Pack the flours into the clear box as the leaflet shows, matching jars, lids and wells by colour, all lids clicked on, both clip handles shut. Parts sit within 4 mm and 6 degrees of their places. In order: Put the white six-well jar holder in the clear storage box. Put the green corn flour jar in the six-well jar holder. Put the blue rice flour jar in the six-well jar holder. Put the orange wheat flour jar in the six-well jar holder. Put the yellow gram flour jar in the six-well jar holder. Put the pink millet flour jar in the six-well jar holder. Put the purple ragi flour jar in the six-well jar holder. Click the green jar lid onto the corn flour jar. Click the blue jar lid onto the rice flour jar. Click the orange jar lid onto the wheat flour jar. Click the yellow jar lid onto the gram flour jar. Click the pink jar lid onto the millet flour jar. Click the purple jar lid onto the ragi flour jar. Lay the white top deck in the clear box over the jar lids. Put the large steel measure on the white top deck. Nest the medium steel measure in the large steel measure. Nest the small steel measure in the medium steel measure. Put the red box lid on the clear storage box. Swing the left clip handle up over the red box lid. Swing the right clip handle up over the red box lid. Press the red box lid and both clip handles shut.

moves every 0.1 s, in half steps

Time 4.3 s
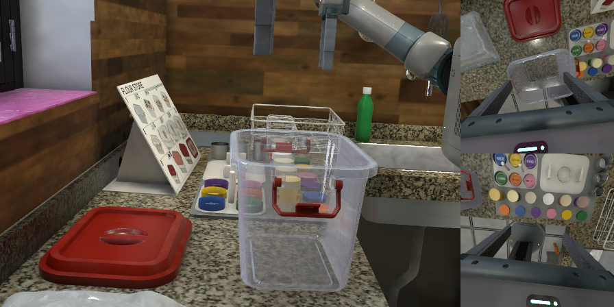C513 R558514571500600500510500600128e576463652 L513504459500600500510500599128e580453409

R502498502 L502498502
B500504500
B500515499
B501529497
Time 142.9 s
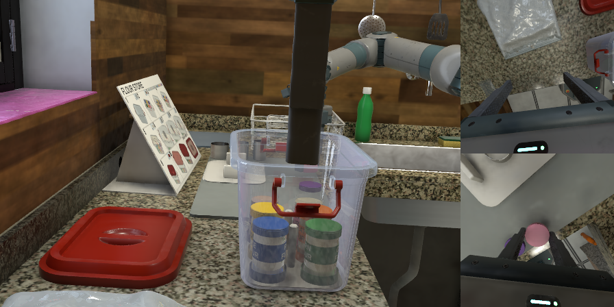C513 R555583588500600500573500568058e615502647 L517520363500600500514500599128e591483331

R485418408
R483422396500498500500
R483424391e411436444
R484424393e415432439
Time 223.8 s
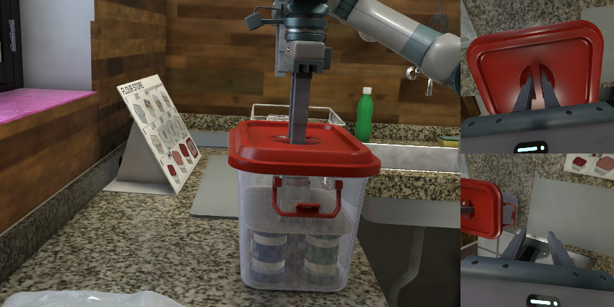C513 R529517542500597476499524597053e578470625 L529542461500600500499500600021e554460382

L502508501
L502500501
hold
hold
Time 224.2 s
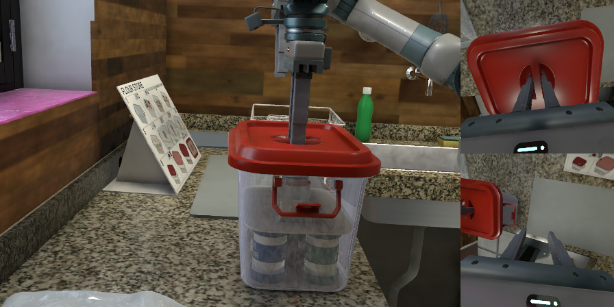C513 R528518542500597476499524597053e578470625 L529542461500600500499500600021e554460382

hold
L502498501500500500500
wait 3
R502498501500500500540 L502498501500500500510
R502498501500500500540 L502498501500500500507
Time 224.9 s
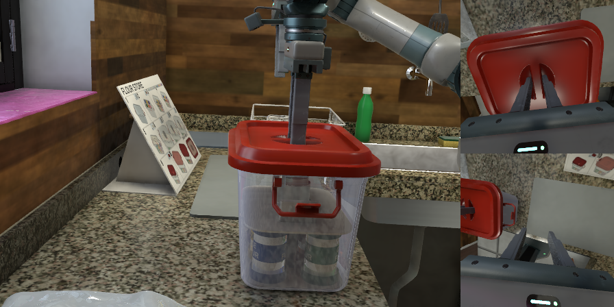C513 R528518542500597476499524597055e578470625 L529542461500600500499500600031e554460382

R502498501500500500540
R504500501500500500540
R504500501500500500533
hold
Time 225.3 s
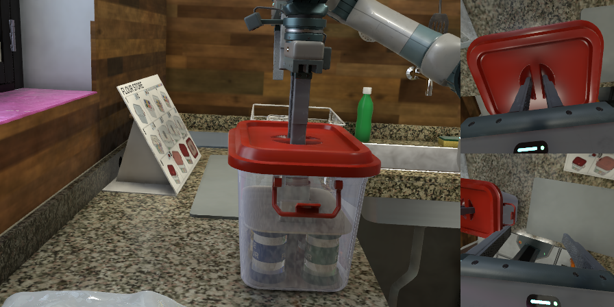C513 R528518542500597476499524597128e578470625 L529542461500600500499500600028e554460382

R502498499 L502496501
R502498480 L502476501504500501500
R502500455 L502450499506500500500
R503502422 L504432472510500501500
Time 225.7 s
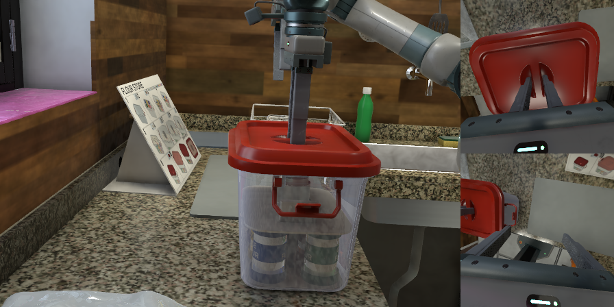C513 R528518541500597475499525597128e577469623 L529540461500600501499499600028e556460380

R504504399e457482432 L503428437515500500500e557522425
R504504385e452478420 L504440404516500501500e573546402
R505504381e454480414 L504454383516500501500e576566395
R504504397e461486425 L504466376515500500500e574580400
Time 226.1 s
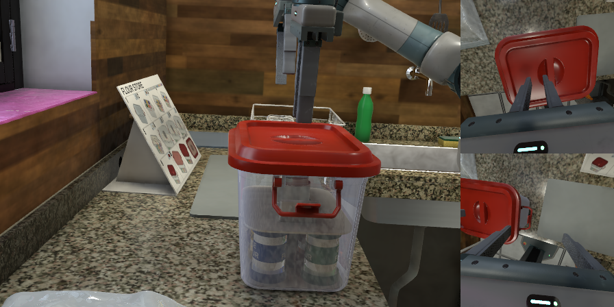C513 R529519520501597476499524597128e569465610 L529528447500599511499489599028e568466364

R501504423 L504468376515500500500e573586411
R502502457 L505470379513500499500e570586422
L505468381513500499500e564580437
L505472395510500501500
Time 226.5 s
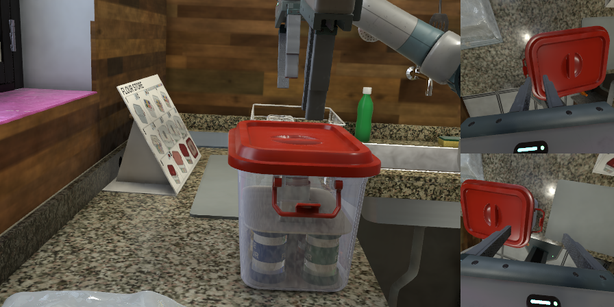C513 R529519509501597476499524597128e565464602 L529522425500598521499479598028e581482348

L504478418506500500500
L504486449
L502494478500500500500
hold
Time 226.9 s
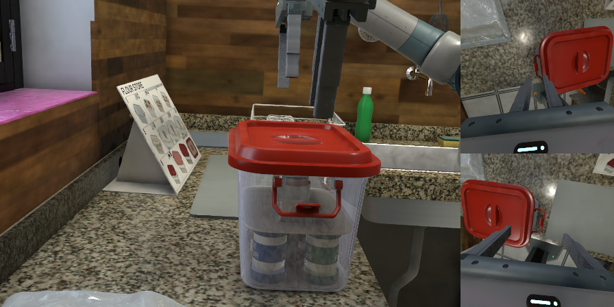C513 R529519509500597476499524597128e565464602 L530520413500597525499475597028e587490344

hold
hold
L502498501507498504540
L501500498517496507540
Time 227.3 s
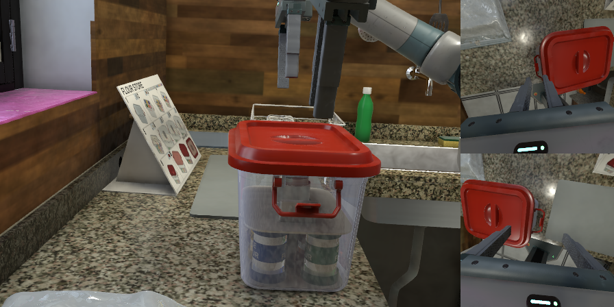C513 R529519510500597476499524597128e565464602 L530520413499597525499475597028e587490344

L501504496528492510540
L502506494535490514540
L501506496539488515540
L501506496541488516531
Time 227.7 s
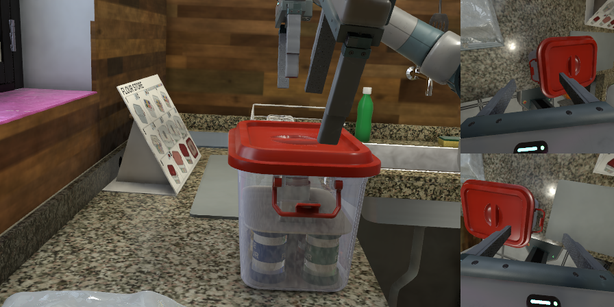C513 R529519509500597476499524597128e565464602 L529521412490589544496456590108e594504339

L501506496541488516500
L501508496539490515500
L501508496539490515500
L501510496542490514500
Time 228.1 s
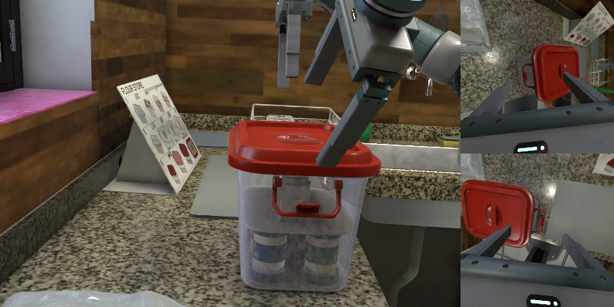C513 R529519509500597476499524597128e565464602 L529523411479574563496434575128e604522336

L501512496542488514500
R502498501499502502500 L501514496542488514500
R502504501494504507500 L501518498540488513500
R502510501486506513500 L501524502540490511500
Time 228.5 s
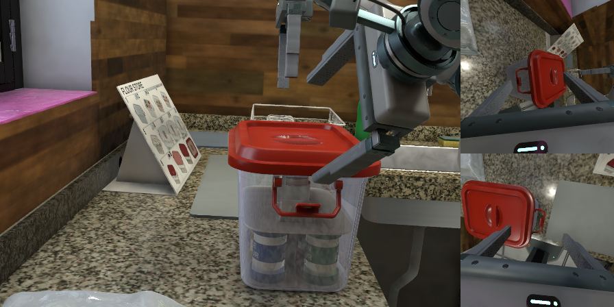C513 R528520509499597475499525597128e566464603 L529525410468553578497417555128e615540337

R500518500476508520500 L502538507543490510500
R500520500468512524500 L501550513543490508500
R498522499466514526500 L501564517544490506500e561614549
R501524498464514525500 L502568521543492504500e553612556
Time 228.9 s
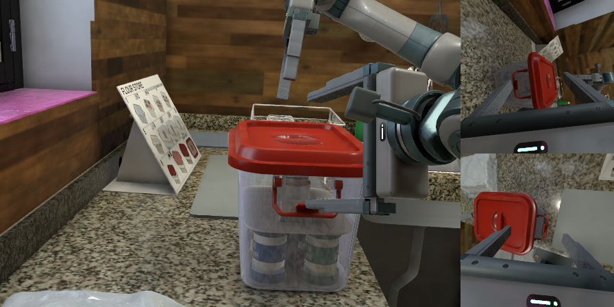C513 R528523509484590460501541591128e570470615 L528534412461529587500405531128e627559343

R501528496462512525500 L501564525537492502500e544600556
R501530496460512524500 L500552531529494502500e531580550
R501532498459512520500 L501532542518496501500e518548532
R501534498458510517500 L502516551e512512508
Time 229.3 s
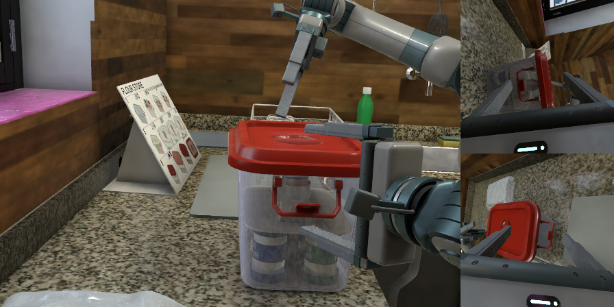C513 R527529508468575442501562579128e576480628 L528544417457511590500401512128e633575353

R501538496455508512500 L503504555e508480488
R504542495454506508500 L502500551e503472482
R505542491459506505500 L502490530498500499500
R504542485465506505500 L502480507494500500500
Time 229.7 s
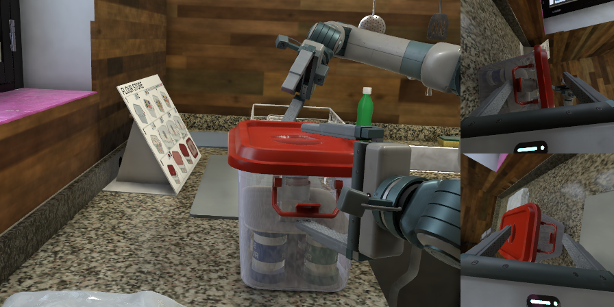C513 R527535507461557427500579562128e579498638 L528545425457510590500401511128e634572351

R502536470476504504500 L503476488484500499500
R504530457487502502500 L503478482473500501500
R503524451 L503476488465500500500
R504518455 L503478497461502499500
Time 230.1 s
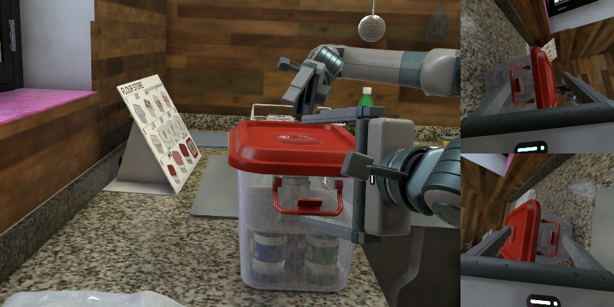C513 R527543500459546421500586550128e575513636 L528541423457523587499403525128e632562345

R502500471502500501500 L502482507459506497500e453416462
R501480490506500500500 L503484511457510496500
R501468502516500501500 L504484514458514494500
R503466505527500501500e485396473 L504484516459514492500
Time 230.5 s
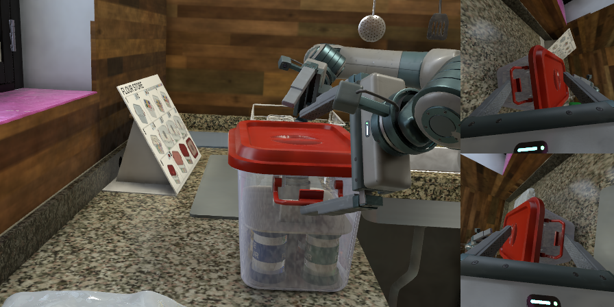C513 R527542497459549423500584554128e572510632 L528539424462547580499414550128e623546338

R503470497534496497500e479378457 L503484518462514489500
R503478488539490494500 L505488518462516487500
R504486485539486488500 L505488520462516487500
R504490485538484484500 L504492522462514487500
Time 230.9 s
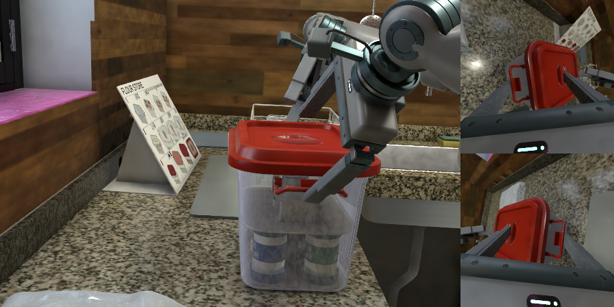C513 R527538496464567435500569572128e568489623 L529537426474568568499429570128e610527336

R505492483537484479500 L504492524461512485500
R505492481537484479500 L504494524461512485500
R508494477538484477500 L505496526461512485500
R508496477538486477500 L505498526461510485500
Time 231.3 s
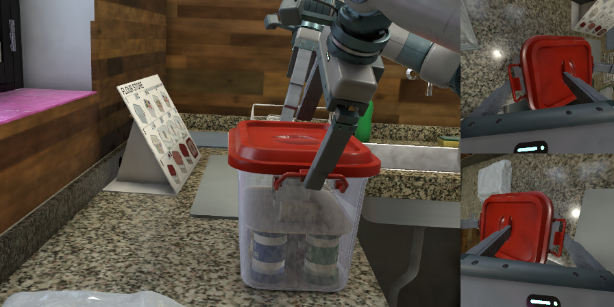C513 R528537492480585451500550586128e562477608 L529537430485585551499449586128e594508338

R507500475538486475500 L505500526461508483500
R506502479536488477500 L504504524461506483500e419396552
R506506493529492479500 L504508507469506485500e442422542
R506510514523496486500 L504510487476504489500
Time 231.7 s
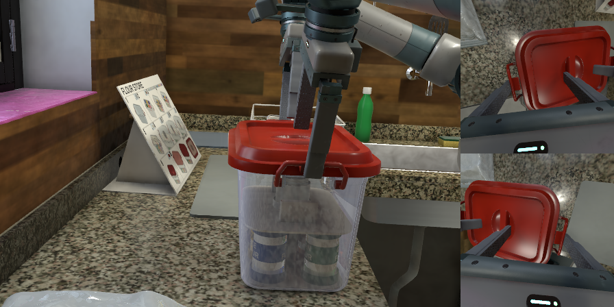C513 R529537489496595470499530595128e556472590 L529538433497595530499470596128e581490346

R506512537513498491500 L505510466
R505512547 L506510458
R502508538 L505508466
hold
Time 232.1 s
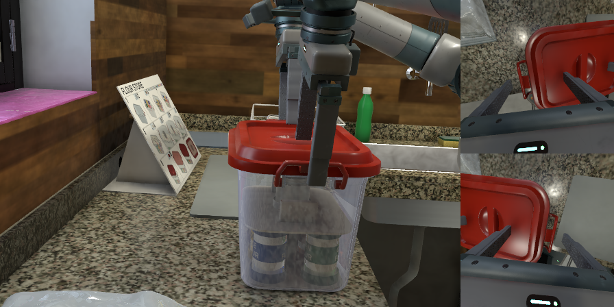C513 R529540495500597476499524597128e556473592 L530540427500597525499475597128e582492345

hold
hold
hold
R503498503500500500460 L501496502498500499460
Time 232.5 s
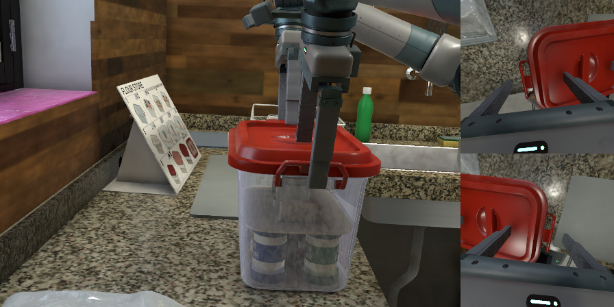C513 R529540496500597476499524597128e556473593 L530540426500597525499475597128e582493345

R503498503500498500460 L501496502498500499460
R503498503500498500460 L501496502500500500460
R501498502500500500460 L501498502500500500460
R502498501499500502460 L502498501500500500460
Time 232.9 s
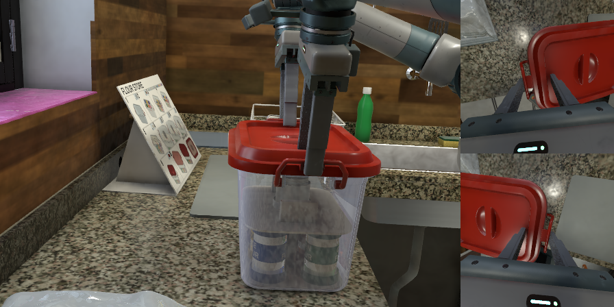C513 R529540496501597476499524597048e556473593 L530540426500597524499476597050e582492345

R502498501499500502460 L504498501500500500460
R502500501500500500460e501494496 L504498501500500500460
R502498499500500500460e500494494 L503498503500500500460
R503500497500500500460e498498493 L503498505500500500460
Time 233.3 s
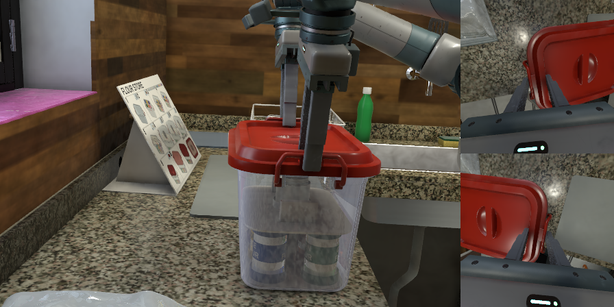C513 R529540496501597476499524597042e557472592 L530540427500597524499476597042e582492346

Re496504493
R502500499
R502500501 L504500501
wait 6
R502500501500500500522 L504500501500500500522
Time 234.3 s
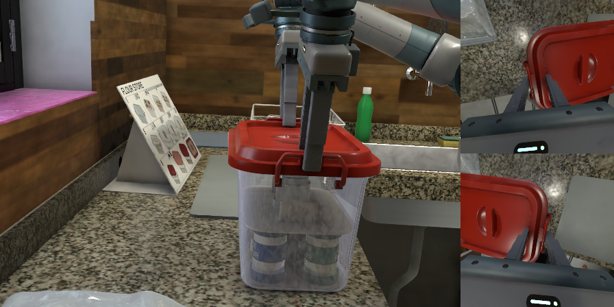C513 R529540496501597476499524597042e557472592 L530540427500597524499476597042e582492345

hold
L502498501
hold
R503494503 L501492502
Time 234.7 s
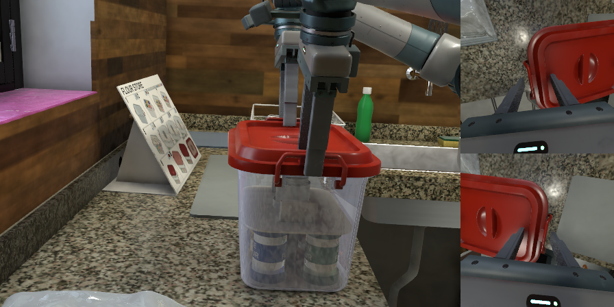C513 R529540495501597476499524597064e556473592 L530540427500597524499476597064e582492345

R505474505502500501500 L504474501498500501500
R504450509506500502500 L504450495494500500500
R504422524508500500500 L504424480492500500500
R503406540510500501500 L503406461490500499500e501460511
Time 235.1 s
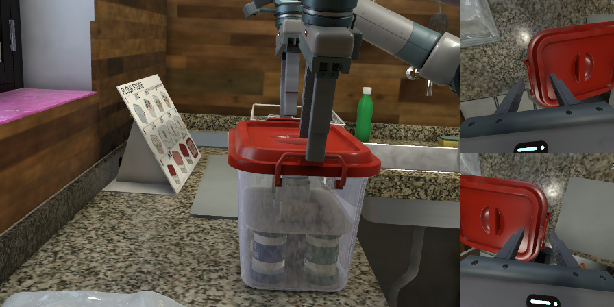C513 R529533497500598478498522598064e558468592 L530533425500598522499478598064e581489347

R501404561510500501500 L504404443489500501500
R502414573510500501500e535456524 L505412433489500501500
R504432568508500500500 L505432437490500499500
R502450552506500500500 L504450449492500500500
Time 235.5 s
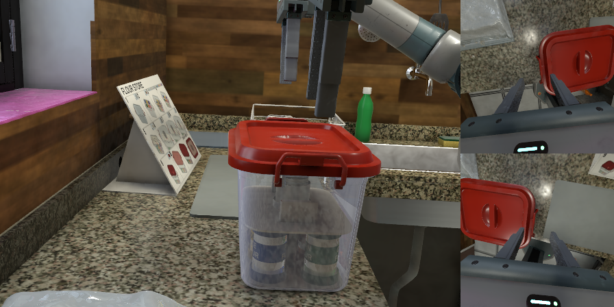C513 R529517508500599484499516599064e564460596 L530517414500599516499484599064e583485347

R501472532504500499500 L502472471
hold
hold
L502498501
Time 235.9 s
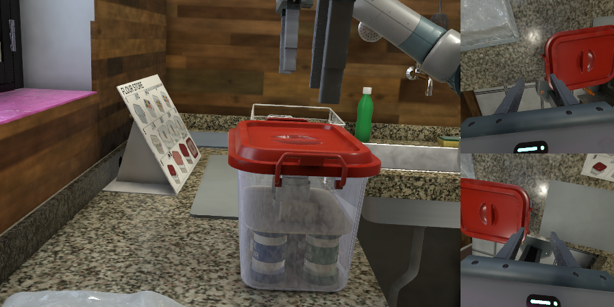C513 R528514512500599486499514599064e566459597 L530514410500599514499486599064e584484347

hold
hold
hold
hold
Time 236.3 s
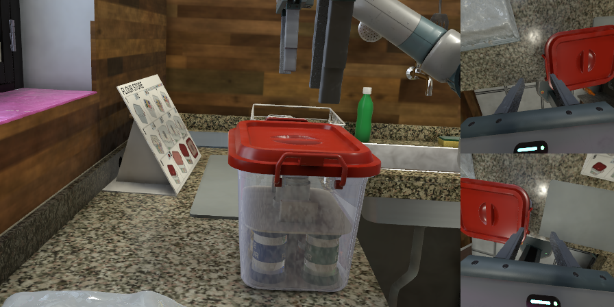C513 R529514512500599486499514599064e566459597 L530514410500599514499486599064e584484347

hold
hold
hold
hold
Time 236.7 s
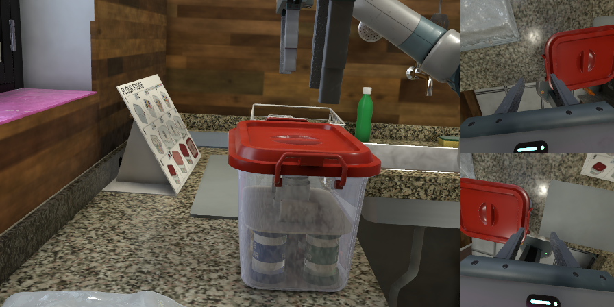C513 R529514512500599486499514599064e566459597 L530514410500599514499486599064e584484347

done
